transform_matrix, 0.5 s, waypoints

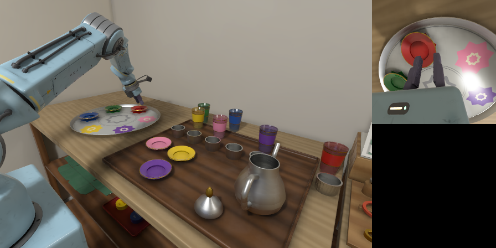R 689 360 65, 43 -1 -90, -6 -100 -2, 24. Base. Camera 104 -438 346, 70 60 -39, 65 -76 0
matrix: 0.903 -0.060 0.426 0.689 -0.062 -0.998 -0.008 0.360 0.426 -0.019 -0.905 0.065; gripper: 0.024
base: 0.000 0.000 0.000

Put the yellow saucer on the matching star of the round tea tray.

matrix: 0.875 -0.343 0.341 0.614 -0.324 -0.939 -0.114 0.184 0.359 -0.011 -0.933 0.081
